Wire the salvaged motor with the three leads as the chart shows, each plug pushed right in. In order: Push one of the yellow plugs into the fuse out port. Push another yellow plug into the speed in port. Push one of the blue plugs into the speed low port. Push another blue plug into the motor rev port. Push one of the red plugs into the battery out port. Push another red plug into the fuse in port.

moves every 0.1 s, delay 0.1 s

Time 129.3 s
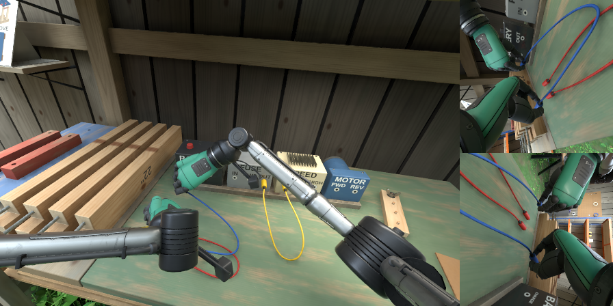C531 R475595360456576547430503429005t515533624i516560625m507545564r490542557l478542551e567576299 L465598321436576511481499402003t515466625i515439626m507456565r490458558l478459553e410546265 E482521

R536481499507525495500 L493471520493525503500t501491497i502510497e480478486
R539488500508526495500t501506499i501494499 L491481526492527503500t501490497i502512497m500500499r500499499l500500499e481483485
R537493501507524495500t501507498i501492497m500500499r500500499l500501500 L490489530492529503500t501488496i502513496m500499499e484489486
R533494501507522496500t501509498i501491497r500501499l500501499 L489492532493529503500t501487496i502514495m500499498r500499498l500499499
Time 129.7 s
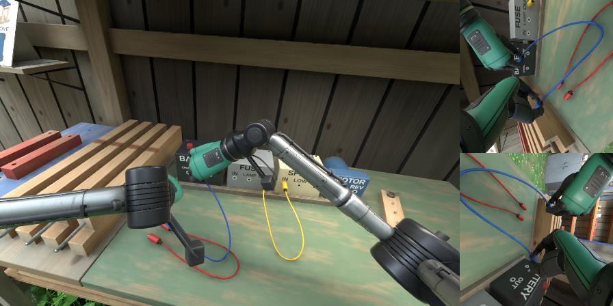C531 R491585360484572568409517461004t515533624i516560625m507545565r490542558l478541552e585574295 L462586331439575527446487417002t515465625i516440627m507456565r490458558l478459552e401537259 E482521

R526495501505518497500t501510497i502490497m500500498r500501498 L490493530494527503500t501485495i502516494l500499499
R520496500504513497500t501512496i502489496 L491494527494525502500t502484494i503517494
R512498500502507498500t501512496i502488496 L492495522495521502500
Rt500508498i500492497 L494497517496516501500
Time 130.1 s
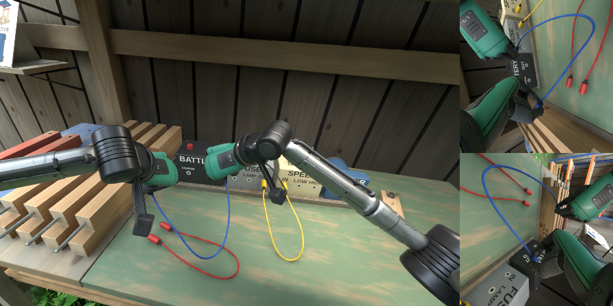C531 R502583361502567574404522483003t515534624i516559625m507545563r490543556l478542551e590573292 L459584342447575540423477441002t515465624i515440626m507455563r490457556l478458551e399536257 E482521

Rt500504499i500496499 L497498510498509500500t501485495
Rm499500501r500500501
R500499500l501500501 Lt501486496i502515495
Rm500500502r500499501 Lt501491498i501510497
